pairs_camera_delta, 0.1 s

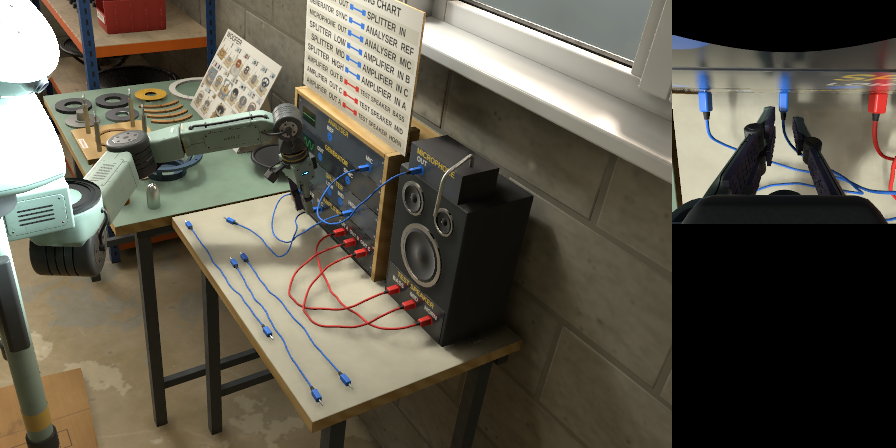R -78 -50 1746, 15 77 63, 51 48 -71, 21. Base. Camera 954, 7 -85 -52

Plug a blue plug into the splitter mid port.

position x=-20 y=-9 z=-16 rotation rx=-0.2 ry=-3.1 rz=-1.7 | base forward=+0 left=+0 turn_left=+0.0
